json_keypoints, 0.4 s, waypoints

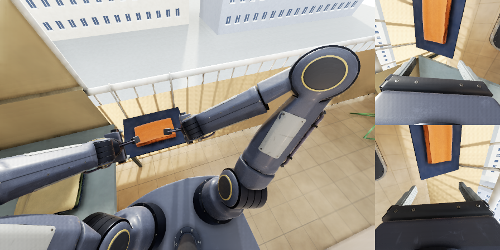R 389 -119 984, 55 -1 -83, 83 0 55, 108. L 392 170 981, 55 0 -83, -83 1 -55, 108. Base. Camera 39 -22 1542, 54 -17 -83, -31 -95 0
{"right": {"points": [322.6, -118.7, 1083.5, 335.7, -119.4, 948.1, 442.4, -119.5, 1019.1]}, "left": {"points": [325.8, 170.4, 1081.7, 338.4, 170.6, 946.3, 445.3, 169.2, 1016.7]}, "base": [0.0, 0.0, 0.000]}

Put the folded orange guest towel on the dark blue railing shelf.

{"right": {"points": [322.1, -119.8, 1085.8, 334.1, -120.0, 950.3, 441.4, -120.4, 1020.4]}, "left": {"points": [324.6, 170.7, 1084.5, 336.1, 171.2, 949.0, 443.6, 169.7, 1018.7]}}
